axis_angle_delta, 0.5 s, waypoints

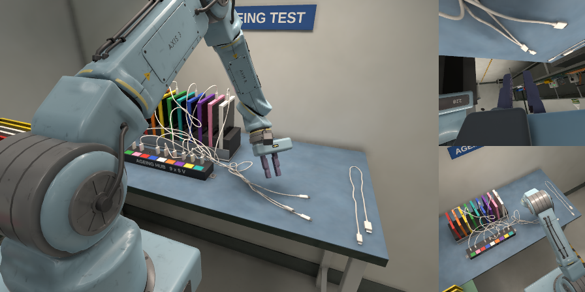R 509 -156 894, -43 -40 -81, 61 -79 6, 18. Camera -77 -248 1271, 82 34 -45, 38 -92 0

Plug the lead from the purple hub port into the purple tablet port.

position: -2.5 -5.2 -1.5; rotation: -0.36 0.36 0.86 33.8
